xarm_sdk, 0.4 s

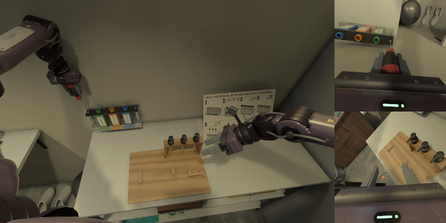R 447 -35 308, -16 73 -67, 91 -16 -38, 56. L 542 586 348, 7 3 -100, -43 91 0, 29. Base. Head 16 47. Camera 134 24 809, 65 19 -73, 28 -96 0
right.set_servo_cartesian([447.5, -35.4, 307.8, -150.1, -39.6, 60.2])
right.set_gripper_position(431)
left.set_servo_cartesian([541.6, 586.5, 347.6, 180.0, 4.3, -154.8])
left.set_gripper_position(222)
base.move(0.0, 0.0, 0.0)
head.move(16.0, 47.0)

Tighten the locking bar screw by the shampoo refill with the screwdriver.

right.set_servo_cartesian([447.3, -35.8, 307.9, -150.1, -39.6, 60.2])
left.set_servo_cartesian([541.0, 586.4, 343.1, 179.4, 4.3, -162.3])
left.set_gripper_position(0)
base.move(-0.1, 0.0, 0.0)
